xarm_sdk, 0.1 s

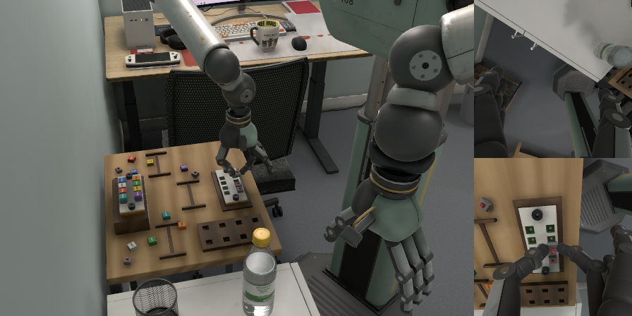R 307 -191 875, 0 -1 -100, -89 46 0, 10, tips 0 -15 145, 23 83 143, 0 13 147, -23 82 143. L 484 308 1095, 0 0 -100, 0 -100 0, 126, tips 0 76 145, 23 -74 147, 0 -74 147, -23 -74 147. Camera 935 525 1629, -53 -60 -60, -76 65 1
right.set_servo_cartesian([307.0, -190.5, 874.6, -179.9, -0.4, -117.3])
right.set_gripper_position(66)
right.move_thumb(0.0, -14.6, 144.8)
right.move_index(23.0, 83.2, 142.6)
right.move_middle(0.0, 12.9, 146.6)
right.move_ring(-23.0, 81.6, 142.8)
left.set_servo_cartesian([483.7, 308.5, 1095.1, 180.0, 0.1, 0.0])
left.set_gripper_position(850)
left.move_thumb(0.0, 75.7, 144.9)
left.move_index(23.0, -74.1, 146.5)
left.move_middle(0.0, -74.1, 146.5)
left.move_ring(-23.0, -74.1, 146.5)

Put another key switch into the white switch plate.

right.set_servo_cartesian([307.4, -191.1, 871.0, -179.9, -0.4, -117.4])
right.set_gripper_position(0)
right.move_thumb(0.0, -9.1, 143.0)
right.move_index(23.0, 82.8, 142.8)
right.move_middle(0.0, 4.4, 143.3)
right.move_ring(-23.0, 81.7, 142.7)
left.set_servo_cartesian([483.9, 308.6, 1094.8, 179.9, 0.1, 0.0])
